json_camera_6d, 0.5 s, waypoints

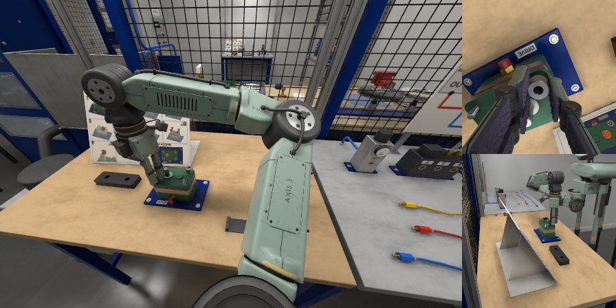R -228 60 451, 0 78 63, -83 -35 43, 19. Base. Camera 1294, 0 -78 -63
{"arm": {"position": [-0.228, 0.060, 0.451], "rotation": [-0.557, 0.521, -0.647, -0.830, -0.352, 0.433], "gripper": 0.019}, "base": [0.000, 0.000, 0.000]}

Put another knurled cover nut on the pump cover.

{"arm": {"position": [-0.227, 0.060, 0.452], "rotation": [-0.976, -0.139, 0.166, 0.216, -0.615, 0.758], "gripper": 0.016}, "base": [0.000, -0.001, 0.000]}
